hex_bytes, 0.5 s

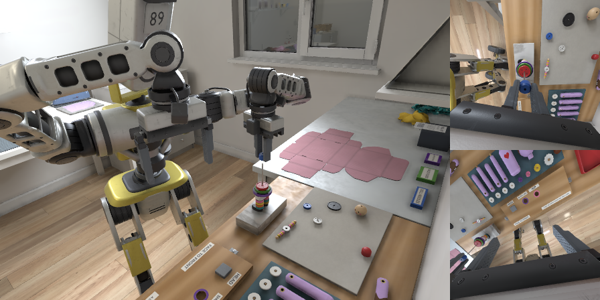R -100 263 463, 0 100 0, -85 0 -53, 110. L 86 373 699, 0 100 0, 57 0 -82, 22. Base. Camera 1369, -3 45 89, 100 6 0

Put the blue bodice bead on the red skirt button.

8008008008008008000007EE7F68A7800800800FFF800800800
